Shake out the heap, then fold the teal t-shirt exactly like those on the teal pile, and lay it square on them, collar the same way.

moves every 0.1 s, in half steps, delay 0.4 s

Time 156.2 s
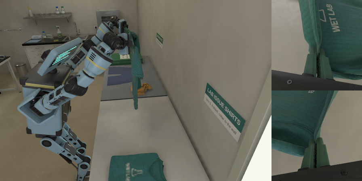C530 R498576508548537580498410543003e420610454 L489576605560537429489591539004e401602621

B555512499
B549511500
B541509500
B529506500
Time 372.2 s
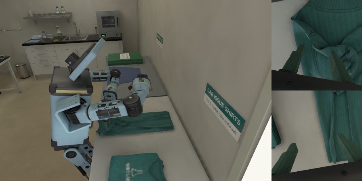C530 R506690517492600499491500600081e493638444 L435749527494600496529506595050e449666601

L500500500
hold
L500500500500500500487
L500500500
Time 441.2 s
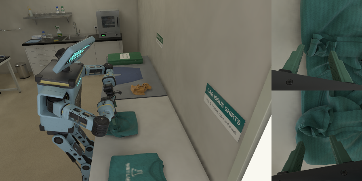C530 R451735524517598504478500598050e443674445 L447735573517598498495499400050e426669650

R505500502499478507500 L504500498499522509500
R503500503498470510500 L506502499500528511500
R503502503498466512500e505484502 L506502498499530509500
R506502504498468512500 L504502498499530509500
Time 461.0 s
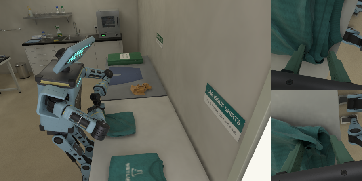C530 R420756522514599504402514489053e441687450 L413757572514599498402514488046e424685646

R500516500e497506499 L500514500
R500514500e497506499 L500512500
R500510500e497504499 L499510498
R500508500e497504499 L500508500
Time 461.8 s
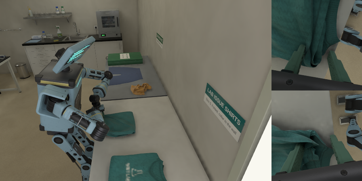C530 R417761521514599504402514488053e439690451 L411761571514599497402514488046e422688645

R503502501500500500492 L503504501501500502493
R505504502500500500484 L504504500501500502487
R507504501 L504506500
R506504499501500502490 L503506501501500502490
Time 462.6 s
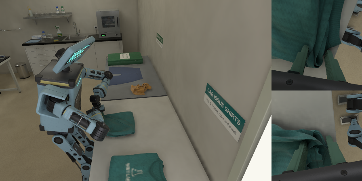C530 R418761522514599504402515489038e439690451 L412761571515599498402514488034e423688645

R508510499 L505510502
R510510498500500500492 L505510502501500502494
R510512498500502500492 L505510502
R510512498498502501495 L505512502
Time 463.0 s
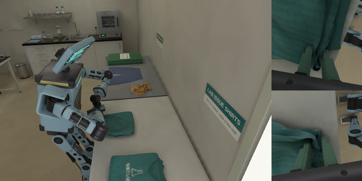C530 R419761522514599505402514489021e440689450 L413761571515599497402514488019e423687646

R513512499498500501495 L508512503
R513514499 L510512502
L510512502
hold
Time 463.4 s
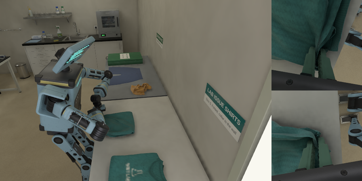C530 R420761522514599505402514489009e440688450 L414761571515599497402514488008e423686646

hold
R506502498 L506502504
R506488498 L506488504
R504470498 L505470502e511478500
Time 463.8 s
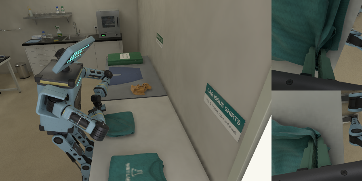C530 R421761522513599505402514488006e440688450 L414761571514599497402514488008e423686646

R502454499 L504454500
R499448498 L504448498501500502500
R502448499499500503490 L504448500499500503500
R502450499501500506500 L504448500498500505500
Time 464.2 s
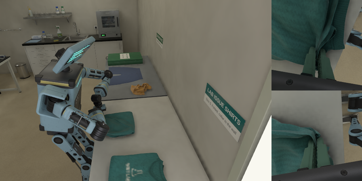C530 R421760522513599505402514488005e440687449 L415760572514599497402514488007e423686646

R503452501501500506500e510464493 L505450502499500507500
R502462499501500506500 L504462500498500505500
R502476499 L504476500497500503500
R500490500 L502490499
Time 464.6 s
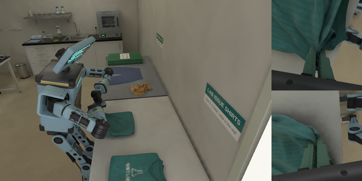C530 R422749522513599505402513488004e442682449 L416749572513599497402513488007e425679647

hold
hold
hold
hold
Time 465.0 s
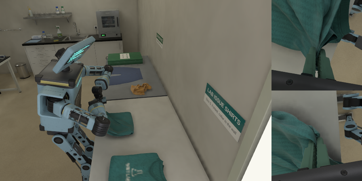C530 R422740522509599506401509489004e444676447 L417740572510599495401509487007e426673650

R500510500 L500510500502500499500
R500520500498500496500 L498520501503500497500
R500532500499500494500 L498532501502500495500
R500538500499500494500 L498540501502500495500
R498542501499500494500 L497544499502500495500e500524489
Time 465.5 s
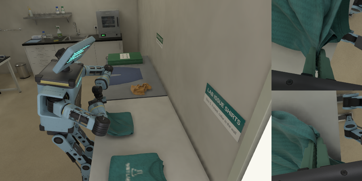C530 R422740522509599506401509489004e444676448 L417740572510599495401509488007e426673650

R498544501 L496544500e498522490
R497544499 L496542500
R497540499 L494538501
R498532501 L496530500
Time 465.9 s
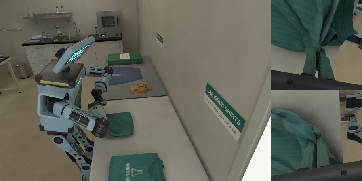C530 R422748522513599505402513488004e443680449 L417748572513599497402513488007e425677648

R498522501 L497520499
L498510501
R500504500 L498504501
hold
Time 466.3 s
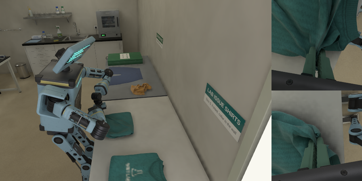C530 R422757522514599505402514488004e441685449 L416756572514599498402513488007e424682646

hold
L497498499500500500510
L496496500500500500530
L493492499
L491486499500500500521
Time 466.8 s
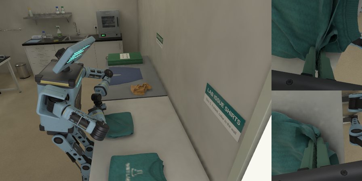C530 R421759522514599505402514488004e440687449 L415758572514599497402514488007e424684646

L493484499
L496484500502498499504
L496484500501498497500
L497484499499500498503
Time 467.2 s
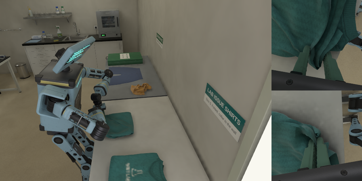C530 R421759522514599505402514488004e440687449 L414757572514599497402514488035e424684646

L500484500499500498500
L500486500501500497500
L500490500501500497500
L500494500
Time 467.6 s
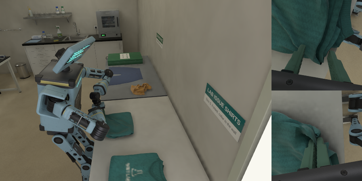C530 R421759522514599505402514488004e440687449 L413753572515599498402515487046e424683646

hold
hold
L500500500
hold
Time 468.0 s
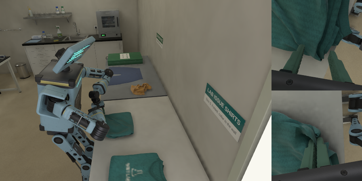C530 R421759522514599505402514488004e440687449 L413750572517599498402516487049e425682646

L500500500499500498505
L496500502500500500500
L491502504501500502510
L485506506499500503500
L481510510500500504509e495502509
L482514510e495502504
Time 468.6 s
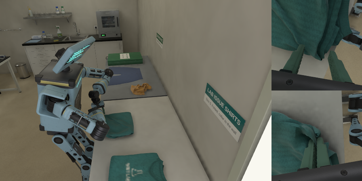C530 R421759522514599505402514488004e440687449 L413750572518598498402517487051e425682646

L487518505499500503500
L492522501
L496524500
L497522497
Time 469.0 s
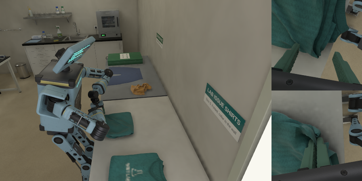C530 R421759522514599505402514488004e440687449 L410751573515599498402515487070e424683647

L495520493
L495512487501500502500
L496504480
L494500476501500502500
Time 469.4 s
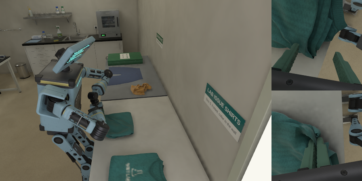C530 R421759522514599505402514488004e440687449 L408756574514599497402514487070e422685647

L492500475499500503495
L494502476500502504500
L498504479500502504487
L503506488498500505500
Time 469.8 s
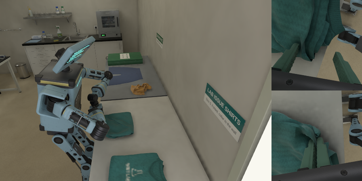C530 R421759522514599505402514488004e440687449 L407758571513599498402513487070e423688644

L507510497498500505496
L509510501500500504500
L507508501
L504506500
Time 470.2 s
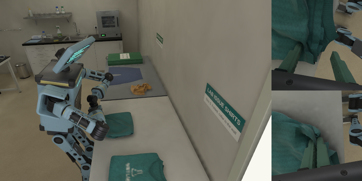C530 R421759522514599505402514488004e440687449 L406759566511599498401510488056e425690639

hold
hold
hold
R504500500 L507502501
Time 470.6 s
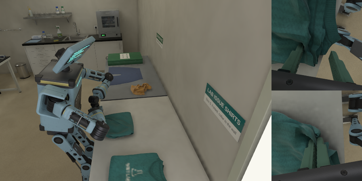C530 R421759522514599505402514488004e440687449 L407761566508600497401507488052e425690640

R509500501 L512502503501500502500
R516500502 L519502505
R520500502 L524502505499500503497
R520500502 L524502505
R518500501 L524502505e507486506
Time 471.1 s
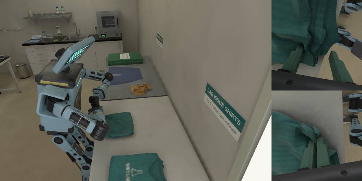C530 R422759522514599505402514488004e440687449 L408761566508600497401507488052e425690640

R513500501e505490502 L519502505e506488504
R512500502 L512502503
L507502501
hold
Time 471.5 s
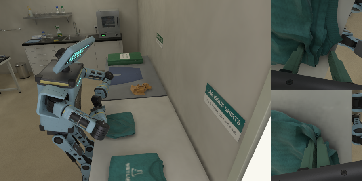C530 R426759522514599505402514488004e441685449 L412761567506600497401506488049e425688642

hold
hold
L497504499500492496507
L497504497501484491500
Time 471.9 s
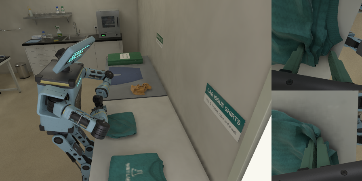C530 R428758522514599505402514488004e442684449 L415761567506600497401506488049e425686642

L497504497499484487500
L499506498499486487493
L502504499501490491500
L509502501501496493488
L512504502499500494500
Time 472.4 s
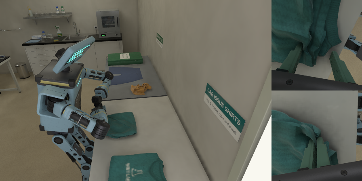C530 R428759522514599505402514488004e442684449 L415761567511599497402511481056e425688642

L510502502499500494490
L512502503501498491490
L509502501501500491490
L509502501502500490490
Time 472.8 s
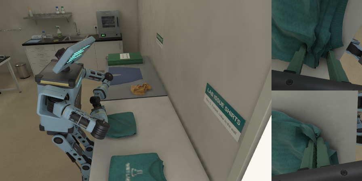C530 R428759522514599505402514488004e441684449 L415761566518598498405517476041e424690641

L512502502502500488490
L508502503500500489491
L509500505500500489490
L508502503501500491492
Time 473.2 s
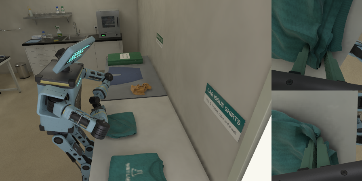C530 R428759522514599505402514488004e441684449 L417761567525597499406523475024e424690641

L510502502502500495500
hold
hold
L501504502500498500495
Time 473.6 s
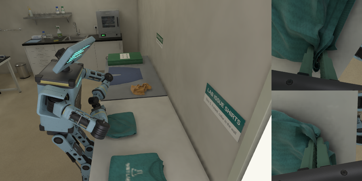C530 R428758522514599505402514488004e441684449 L419761567533595499408531476010e424691640

L501504502500498500495
hold
hold
hold
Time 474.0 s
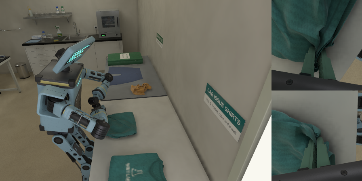C530 R428759522514599505402514488004e441684449 L420760567534594499409533476008e424691640

hold
R502492499 L501494502502502504500
R502482499 L503482503501504508500
R502472499 L506468504501506513500e513464510
R502464499 L505456502500506515500e514456513
R502458499499500503500 L505452502498506516500e512454517
R503458501500500504500 L508452503498506516500
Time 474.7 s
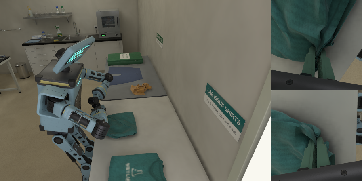C530 R428758522514599505402514488004e442684449 L420760568533594499409532476008e424691640

R504458500500500504500 L510452502498506516500
R504458500501500506500 L510454504498506516500
R503468501501500506500 L508464503498506512500
R502480499502500504500 L505476502499504507500
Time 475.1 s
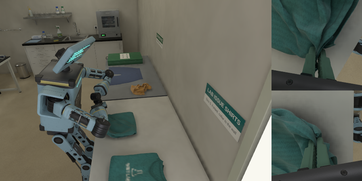C530 R428750522513599505402514488004e443679448 L421751568523597498405522480007e427682643

R502490499 L503488501
hold
hold
hold
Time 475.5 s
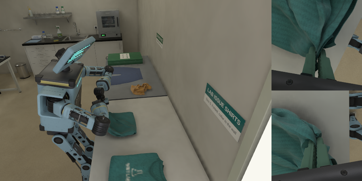C530 R429741523509599505401510488004e444674447 L423741569513599496402512484007e427674647

hold
R502490499 L502490499499500503500
R504478500499500503500 L505480502
R507466501500500504500 L508466503500502504500
R508458499502500504500 L509458505498502505500
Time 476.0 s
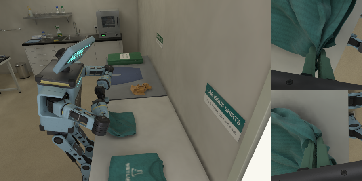C530 R429740522509599506401509488004e444674446 L424740569511599496402510484007e427673647

R508454499502500504500 L510454504498502505500
R506454499500500504500 L508452503
R506454499e506464498 L508452503500502504500e501464506
R506452499501500502500 L508452503e501464506
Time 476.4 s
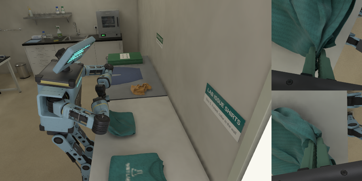C530 R431734523507600506401507488004e444671446 L425734570509599495401508485007e427670649

R504452500500500504500 L507452501500500504500e501468506
R504452500 L503452503500500504500e499470507
R503452501499500503500 L503452503499502503500
R502452499 L503452501499502503500
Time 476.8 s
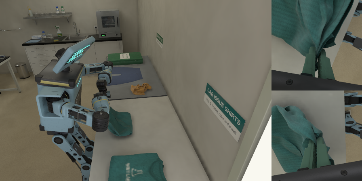C530 R432724523505600507401506488004e445664444 L427724570506600494401505486007e427663651

R501452497499500503500 L503452501500502504500
R501452497 L503452501
R502454499499500503500 L503452501
R500452500 L503450501501502502500
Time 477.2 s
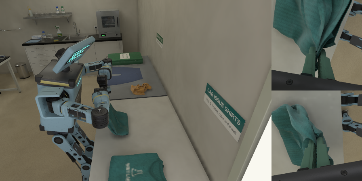C530 R433713523502600507401503488004e446657444 L428713571503600493401502487007e427656652

R500452500499500503500 L501452502
R500452500 L500452500499502503500
R500452500 L500452500
R500452500 L500450500e496466500
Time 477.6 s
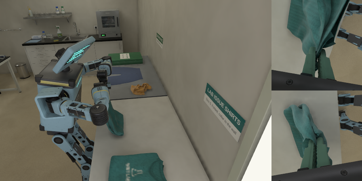C530 R433702522501600507401502488004e445651443 L429702571502600493401501487007e427650652

R497452499 L498452501
R494452501 L493452499
R491454499 L491452499
R491452499e494466502 L491452499
